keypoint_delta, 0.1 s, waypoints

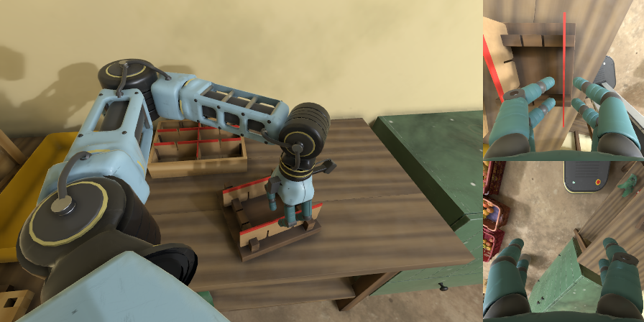R 421 242 -13, 0 100 0, -66 0 75, 112, tips 19 -66 131, 19 66 131, -19 66 131, -19 -66 131. L 95 438 282, 0 100 1, 36 1 -93, 25, tips 19 21 131, 19 -21 131, -19 -21 131, -19 21 131. Head 49 45. Camera 1364, 0 71 71, 100 0 0

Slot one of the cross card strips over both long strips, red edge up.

R500500500499500500500500501 L501502499502500494499500502t500501500i500500500m500500500r500501500 E496500
